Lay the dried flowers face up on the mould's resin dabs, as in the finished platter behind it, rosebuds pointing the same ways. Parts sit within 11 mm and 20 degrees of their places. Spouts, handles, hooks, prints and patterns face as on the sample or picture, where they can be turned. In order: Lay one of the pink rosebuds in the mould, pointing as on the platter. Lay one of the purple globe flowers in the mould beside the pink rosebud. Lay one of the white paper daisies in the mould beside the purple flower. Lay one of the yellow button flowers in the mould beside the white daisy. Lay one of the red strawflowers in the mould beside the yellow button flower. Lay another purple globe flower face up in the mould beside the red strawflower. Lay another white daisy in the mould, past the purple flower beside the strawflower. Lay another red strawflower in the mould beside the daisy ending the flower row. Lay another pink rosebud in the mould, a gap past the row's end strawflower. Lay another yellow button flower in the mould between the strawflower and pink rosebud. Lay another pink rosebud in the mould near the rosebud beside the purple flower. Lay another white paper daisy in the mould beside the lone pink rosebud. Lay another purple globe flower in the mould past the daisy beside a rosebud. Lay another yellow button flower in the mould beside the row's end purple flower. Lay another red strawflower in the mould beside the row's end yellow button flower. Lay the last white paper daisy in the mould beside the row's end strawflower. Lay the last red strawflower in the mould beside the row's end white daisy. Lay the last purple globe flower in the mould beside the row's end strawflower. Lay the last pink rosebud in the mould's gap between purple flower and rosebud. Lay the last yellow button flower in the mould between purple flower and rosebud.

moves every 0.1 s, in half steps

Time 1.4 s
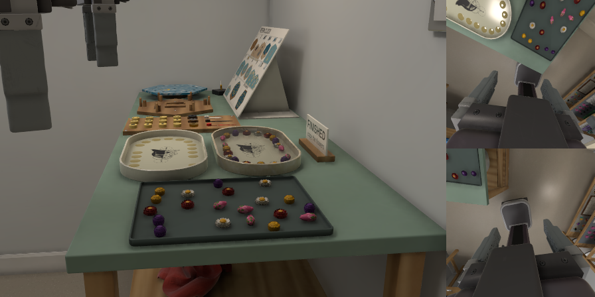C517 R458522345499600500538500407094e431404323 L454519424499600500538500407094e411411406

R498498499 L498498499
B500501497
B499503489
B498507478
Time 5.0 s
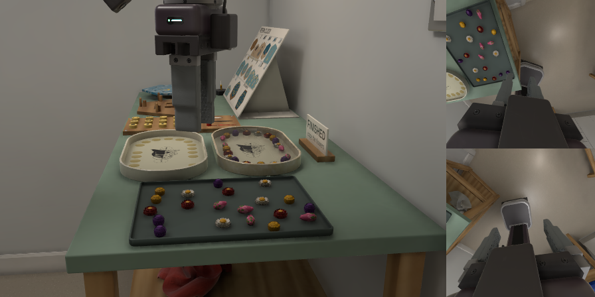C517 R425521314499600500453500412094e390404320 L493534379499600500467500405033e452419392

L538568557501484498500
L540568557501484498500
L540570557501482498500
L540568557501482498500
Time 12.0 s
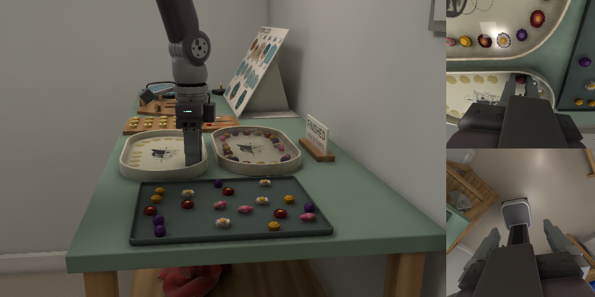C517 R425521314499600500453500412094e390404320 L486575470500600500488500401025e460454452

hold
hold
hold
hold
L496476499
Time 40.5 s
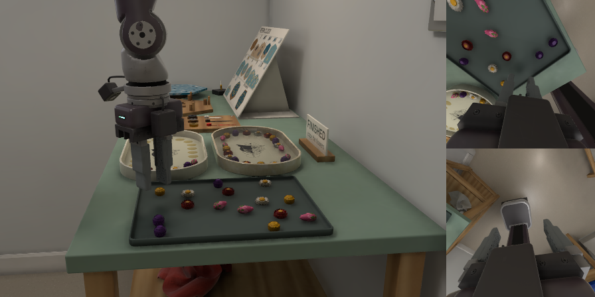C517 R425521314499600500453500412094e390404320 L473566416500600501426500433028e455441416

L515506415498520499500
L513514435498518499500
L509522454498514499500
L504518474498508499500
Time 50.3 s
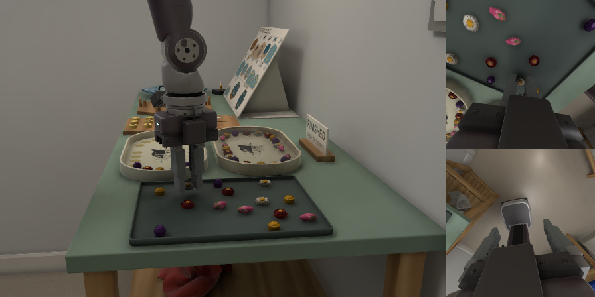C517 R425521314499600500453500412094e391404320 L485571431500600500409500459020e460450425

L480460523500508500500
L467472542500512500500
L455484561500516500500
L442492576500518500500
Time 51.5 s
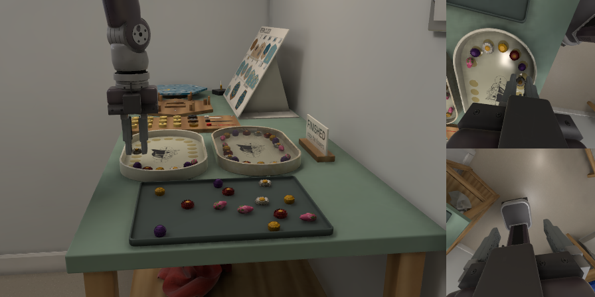C517 R425521314499600500453500412094e391404320 L457569470500600499400500491020e441445453

L493506508
L497502501502502501500
hold
L498498499
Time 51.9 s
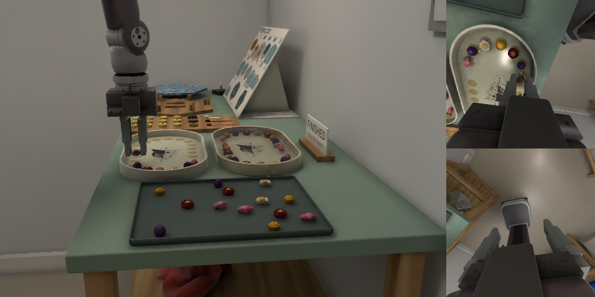C517 R425521314499600500453500412094e391404320 L457569470500600500400500492020e441446454

hold
L498500499
L496512499
L497524497
L499524497
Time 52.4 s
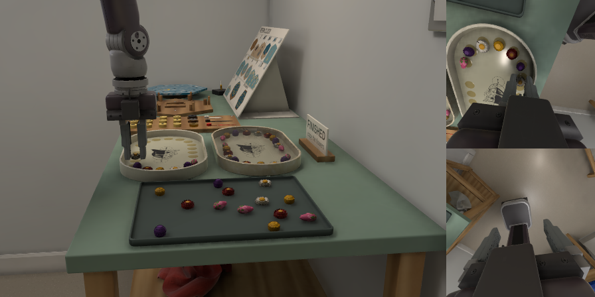C517 R425521314499600500453500412094e391404320 L456572470500600500400500492020e441448454

L498518499
L498510499
L498504499500500500507
L498500499
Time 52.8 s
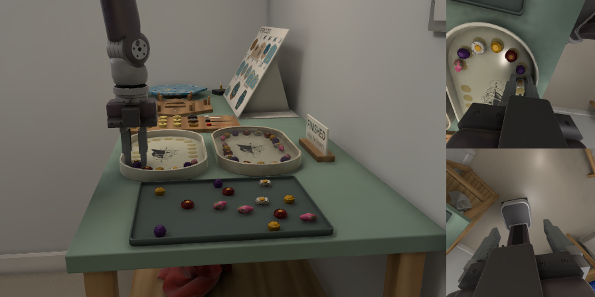C517 R425521314499600500453500412094e391404320 L456575470500600500400500492027e442451455

hold
hold
hold
hold
L499478497
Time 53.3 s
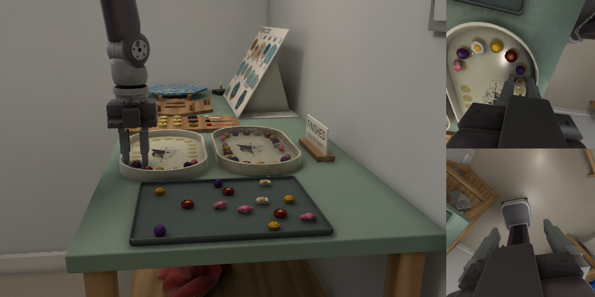C517 R425521314499600500453500412094e391404320 L456575470500600500400500492027e442451455

L499458496
L504456487
L512466475500500500505
L525480456
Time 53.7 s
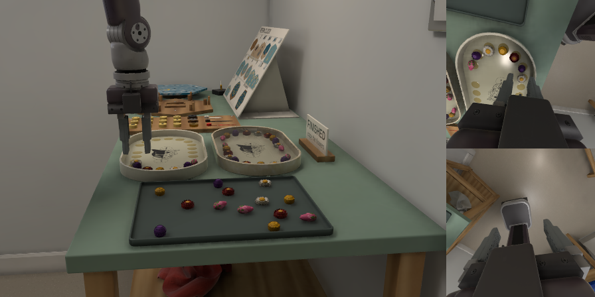C517 R425521314499600500453500412094e391404320 L458567468500600500400500492032e442444452

L536490436
L546496418
Re502500501 L549498409e532500435
L550498405
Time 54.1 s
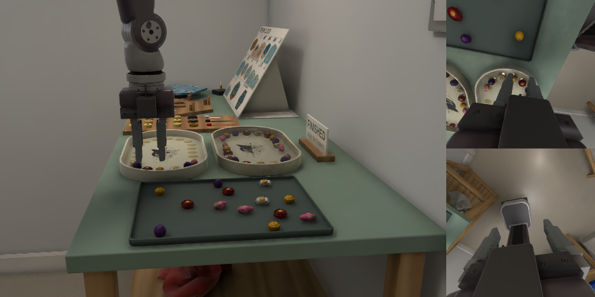C517 R425521314499600500453500412094e391404320 L468566450499600501400499492032e448442440

L553498404499500497500
L553498404
L552498405
L548500411
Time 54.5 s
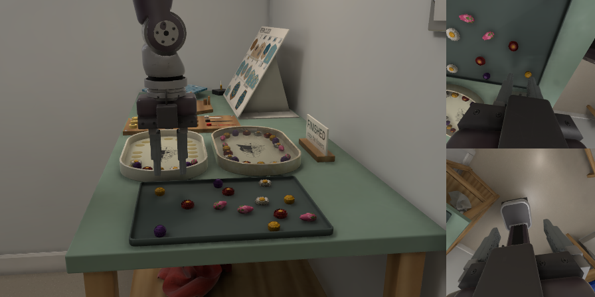C517 R425521314499600500453500412094e391404320 L479566430500600501400500492032e455443426

L543506419
L533516439
L522522459
L509518478
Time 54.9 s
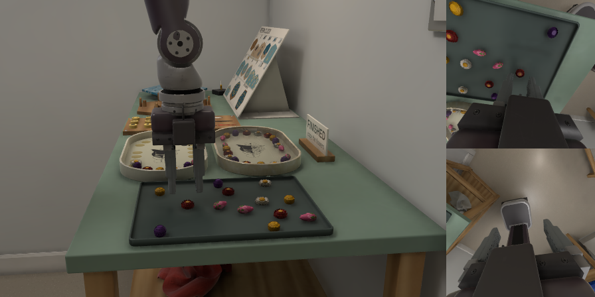C517 R425521314499600500453500412094e391404320 L485570419500600501400500492032e459447417

L503508490498500499500
L501502498
hold
L498498499
hold
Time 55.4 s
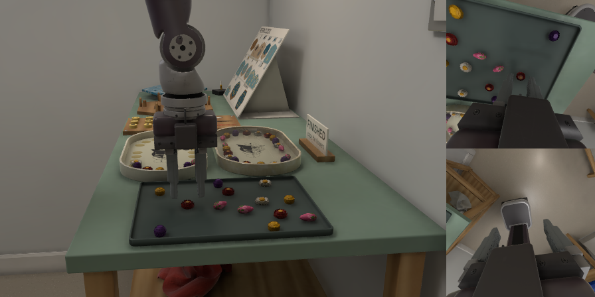C517 R425521314499600500453500412094e391404320 L486571419500600500400500492032e460448416

L498500499
L498512499
L498522499
L496522499
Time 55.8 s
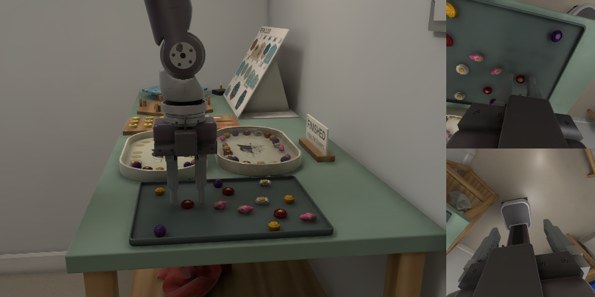C517 R425521314499600500453500412094e391404320 L486574419500600500400500492032e461451416

L498516499
hold
L498500499
hold
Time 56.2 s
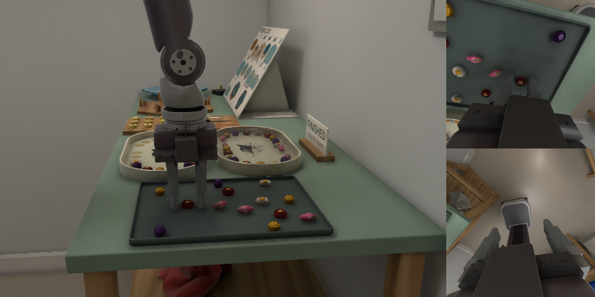C517 R425521314499600500453500412094e391404320 L486576419500600500400500492032e462453416

L498498499500500500486
hold
hold
hold
hold
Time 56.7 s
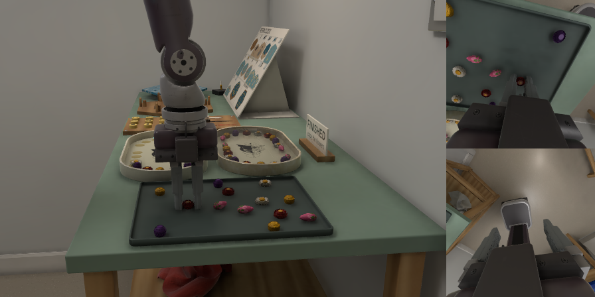C517 R425521314499600500453500412094e391404320 L486576419500600500400500492019e462453416

hold
L496482499
L496466501
L492458510
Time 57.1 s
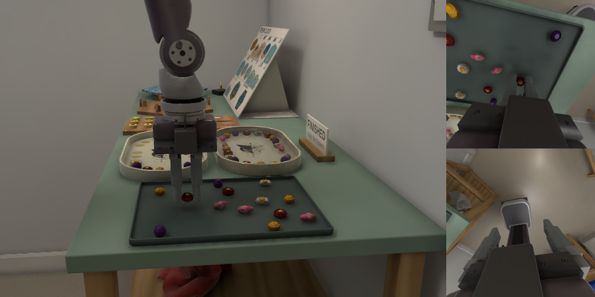C517 R425521314499600500453500412094e391404320 L486572419500600500400500492019e461450416

L486460525
L475472544
L465484562
L458492577
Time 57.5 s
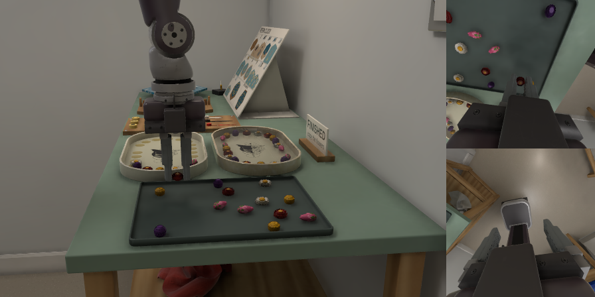C517 R425521314499600500453500412094e391404320 L480567429500600500400500492019e457444422

L455496586
L452498589
L449500591
L449500591
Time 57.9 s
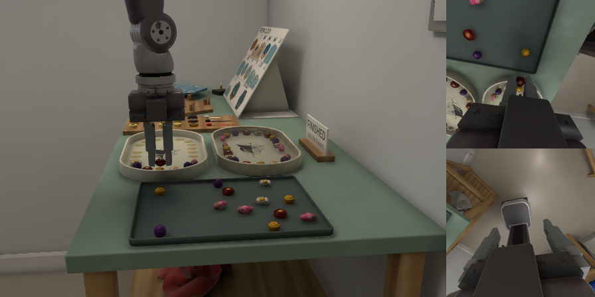C517 R425521314499600500453500412094e391404320 L471567448500600499400500492019e451443436

L451498591
L451498591
L450500589
L454500584
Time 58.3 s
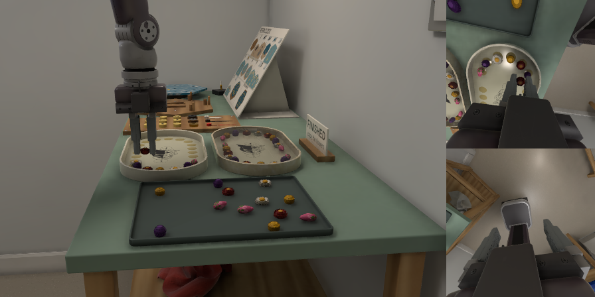C517 R425521314499600500453500412094e391404320 L461567466500600499400500492019e444444449

L459502575
L467508555
L479512539
L489510522
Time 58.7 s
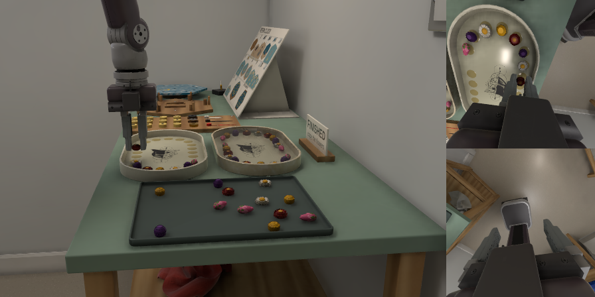C517 R425521314499600500453500412094e391404320 L456569477500600499400500492019e439446457

L495506509
hold
hold
hold
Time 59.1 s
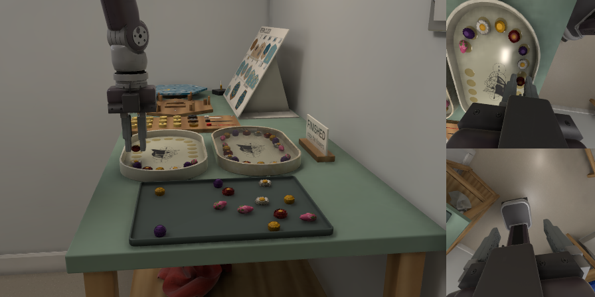C517 R425521314499600500453500412094e391404320 L455569478500600499400500492019e438447457

L498512499
L496524499
L496526499
L498520499
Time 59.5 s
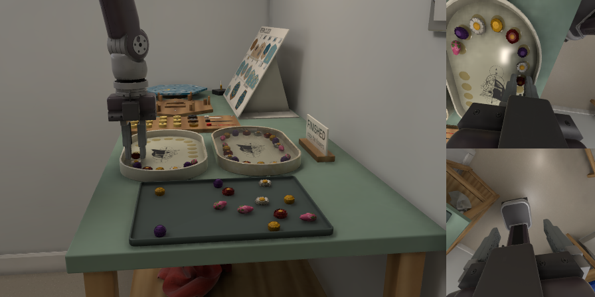C517 R425521314499600500453500412094e391404320 L455574478500600499400500492019e439451459

L498512499
L498504499503500499506
hold
L499500497500500500500
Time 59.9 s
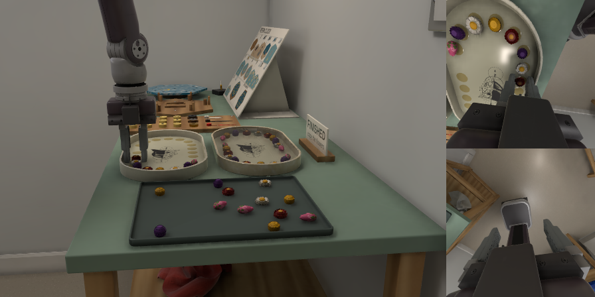C517 R425521314499600500453500412094e391404320 L455575478500600500400500492025e439452459

hold
hold
hold
L498476499
L501458498500498500500
